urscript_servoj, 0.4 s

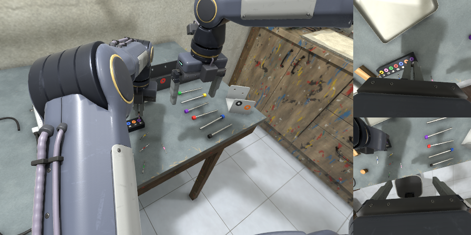R joints -19 35 1 83 -21 71 28, 505 -100 222, 0 0 -100, 0 -100 0, 110. L joints -16 72 3 46 -23 70 4, 632 17 67, 0 -1 -100, -39 -92 1, 6. Torso joints 475. Camera 165 147 554, 60 -36 -72, -39 -91 14
servoj([-0.3313, 0.6047, 0.0182, 1.4425, -0.3596, 1.2386, 0.4899]) # right
rq_move(0) # right
servoj([-0.2864, 1.2497, 0.0489, 0.8034, -0.3935, 1.2220, 0.0678]) # left
rq_move(240) # left
set_torso([0.475])

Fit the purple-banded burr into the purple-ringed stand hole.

servoj([-0.2832, 1.2609, 0.0469, 0.8040, -0.3949, 1.2092, 0.0682]) # left
rq_move(255) # left
